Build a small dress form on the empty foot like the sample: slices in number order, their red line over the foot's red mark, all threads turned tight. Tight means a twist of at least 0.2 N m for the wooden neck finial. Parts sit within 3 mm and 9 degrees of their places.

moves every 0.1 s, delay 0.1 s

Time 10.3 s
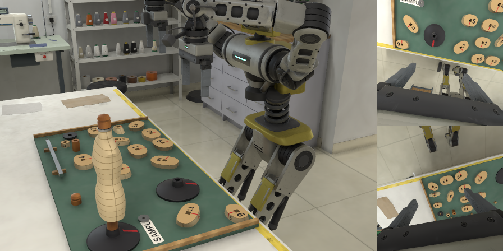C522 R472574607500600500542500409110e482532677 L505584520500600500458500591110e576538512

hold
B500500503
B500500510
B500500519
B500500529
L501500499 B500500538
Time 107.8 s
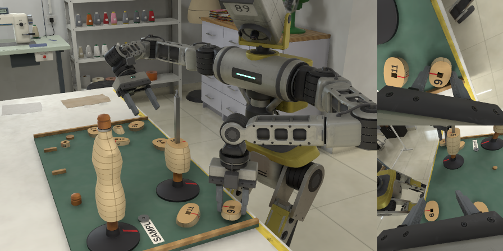C522 R468614563550567445426500432071e462584662 L527646472500600500597500474048e598584456

L498500500500518500500
L498500500500519500500
L497499500500519500500
L497499501500518500500
L497500501500518500500
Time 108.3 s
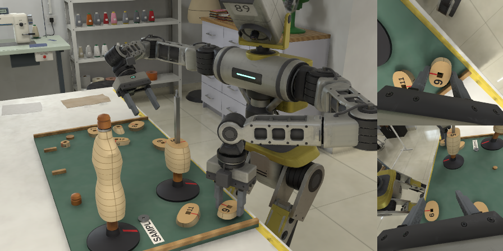C522 R468614563550567445426500432071e462584662 L526646472500600500582500442048e596584456

L497500500500518500500e498497500
L497500500500518500500
L498500500500518500500
L498500500500518500500
L497500500500519500500
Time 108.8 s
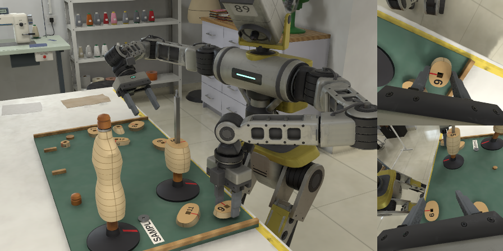C522 R468614564550567445426500432071e462585662 L525646472500600500557500418048e595583456

L497500501500519500500
L497500501500518500500
L498500500500518500500
L498500500500518500500
L498501501500518500500
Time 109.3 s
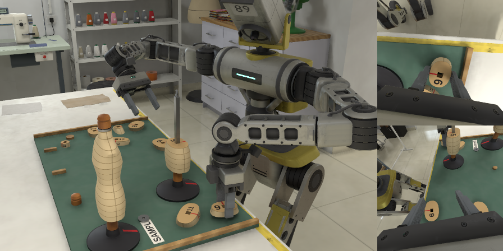C522 R468614563550567445426500432071e462585662 L523646472500600500525500403048e593584456

L498501501500518500500
L498501500500519500500
L498501500500519500500e499497500
L498501501500518500500
L498501501500518500500
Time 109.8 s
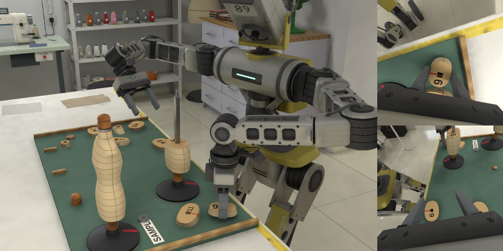C522 R468614563550567445426500432071e462585662 L522647472500600500489500401048e592584456

L498501501500518500500
L498501501500518500500
L499501501500519500500
L499501500500519500500
L499502500500518500500
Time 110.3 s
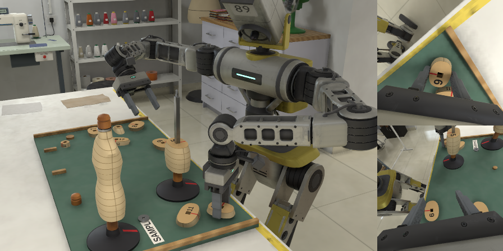C522 R468614564550567445426500432071e462585662 L521647473500600500455500411048e591584456

L499502501500518500500
L499502501500518500500
L499501501500518500500
L499501500501518500500
L500502500500518500500
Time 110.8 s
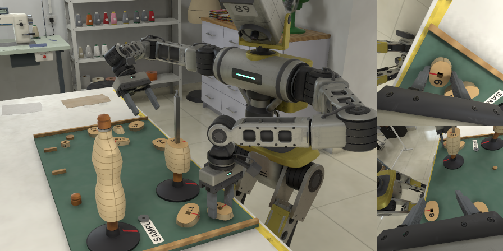C522 R468614563550567445426500432071e462585662 L521648473500600500427500431048e590584456

L500502500500518500500e501498500
L500502501500517500500
L500501500500512500500
L500501500500507500500
L500500500500504500500
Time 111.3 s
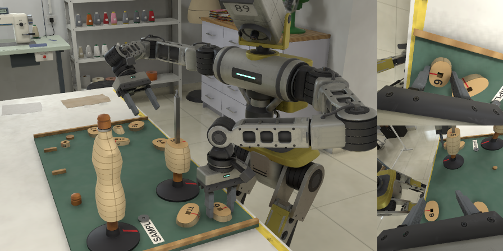C522 R468614563550567445426500432071e462584662 L521649473500600500411500455048e590584456

hold
hold
L500500500500500500517
hold
hold
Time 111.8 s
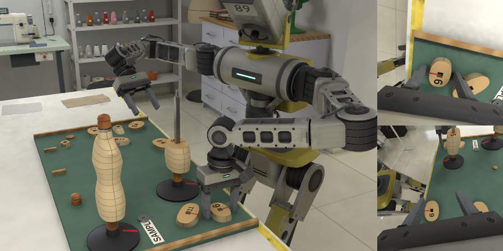C522 R468614564550567445426500432071e462584662 L521649473500600500410500457064e590584456

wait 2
L500495500
L500489500
L500481500
L500477500
L500480500
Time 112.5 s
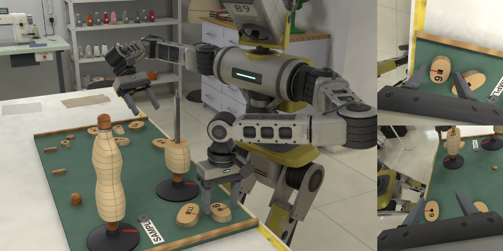C522 R468614563550567445426500432071e462584662 L520645473500600500410500457065e590583456

L500486500
L501493500
hold
L500500500
hold
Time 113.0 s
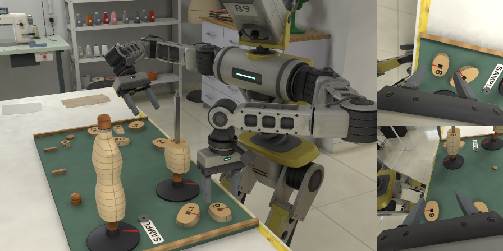C522 R468614563550567445426500432071e462584662 L521638473500600500410500457065e591580456

hold
L501500499500499500500 B500500498
R500500501 L502500499 B500500496
R500500503500501500500 L503500499500499500500 B500500492
R500500504 L505500498500499500500 B500500489
R499500505500502500500 L506500497500499500500 B500500486
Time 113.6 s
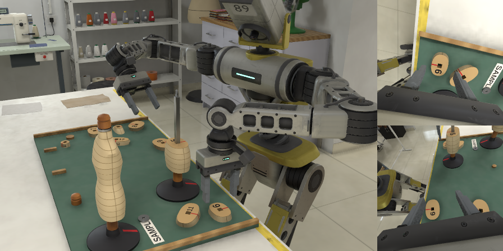C522 R467614566549567444425500434071e463584664 L520638473500600500410500457065e590580456

R499500505 L508500497500498500500 B500500484
R500500504500501500500 L510500496500497500500 B500500481
R500500504500501500500 L511500495500497500500 B500500480
R500500503 L513500494500496500500 B500500479
R500500502 L514500494500496500500 B500500478
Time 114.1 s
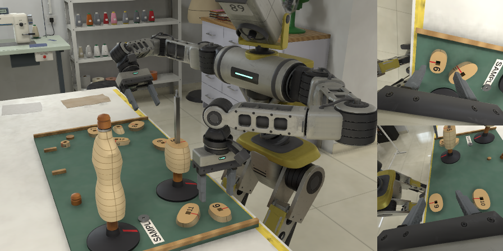C522 R466614575543567440419500442071e472584672 L518638474500600500409500459065e587581454

R500500501 L515500493500496500500 B500500478
R500500501 L515500493500496500500 B500500479
R500500500 L516500493500496500500 B500500480
R500500499 L516500493500496499500 B500500481
R500500498 L515500494500496499500 B500500482
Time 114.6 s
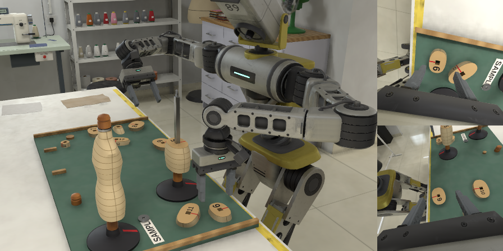C522 R466614583538567436414500448071e480584680 L518638474500600500409500459065e586581452

R500500498 L513500494500496500500 B500500485
R500500497500499500500 L512500494500496500500 B500500488
R500500496 L511500495500497500500 B500500491
R499500496500499500500 L509500496500498500500 B500500494
R499500495500499500500 L507500497500498500500
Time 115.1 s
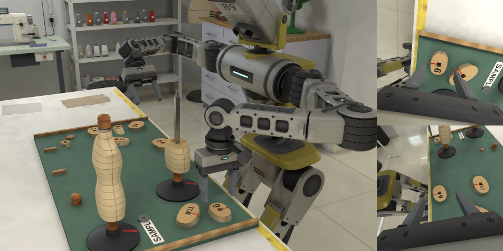C522 R467614587536567435413500452071e484584683 L519638474500600500409500458065e588582451

R500500495500498500500 L505500498
R500500496 L504501498500499500500
hold
L501500500
hold
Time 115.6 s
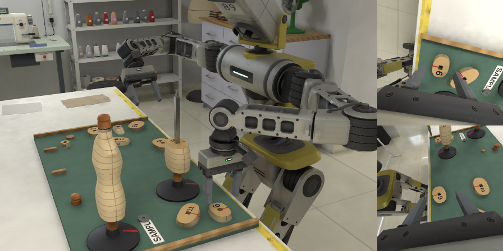C522 R467614585537567436413500450071e482584682 L521638473500600500410500456065e590582451

hold
L500500500502500501500
L499499501505500502500
L498499502509500504500
L498499502512500506500
L499499502514500507500
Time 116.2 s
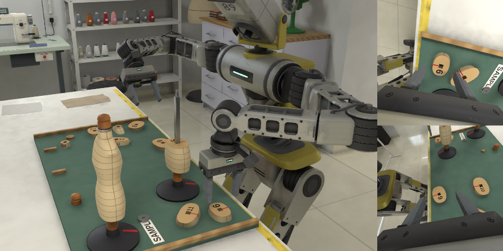C522 R467614585537567436413500450071e482584682 L521638473496600507410500456065e593583452

L499499501515501507500
L499499502516501507500
L499499502516500507500
L499499501515500507500
L499499501515500507500
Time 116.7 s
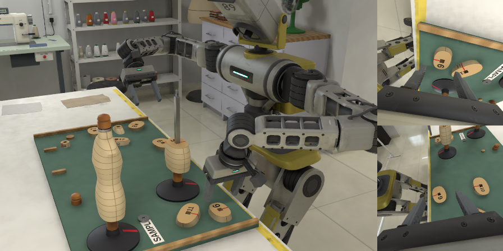C522 R467614585537567436413500450071e482584682 L520637474483592535410500457065e602585454

L498498502515500507500
L498498502515500507500
L499499501515500506500
L500500500514500506500
L500500500510501505500
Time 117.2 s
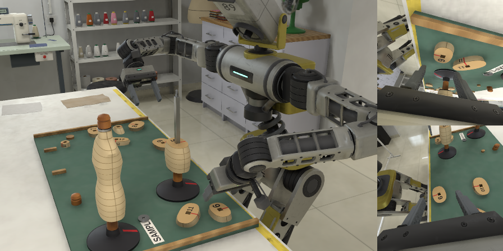C522 R467614585537567436413500450071e482584682 L520636475472576559410500457065e606586455

L500499499506500503500
L500499500503500501500
hold
hold
L500501500500500500500
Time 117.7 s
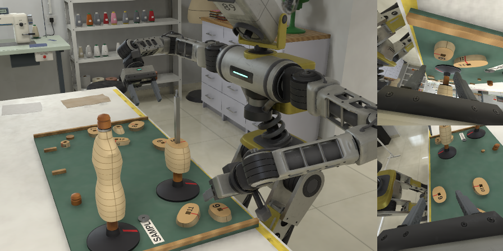C522 R467614585537567436413500450071e482584682 L520636475468567567410500457065e606587455

hold
L500501500
L500507500
L501514500
L501520500
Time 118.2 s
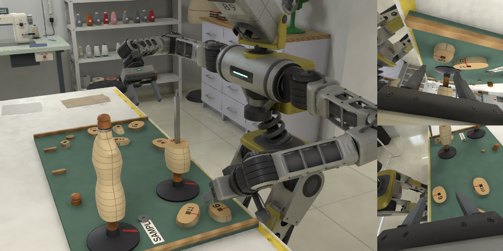C522 R467614585537567436413500450071e482584682 L520639475468567567410500457065e606587455

L500522500
L500518500
L500512500
L500506500
hold
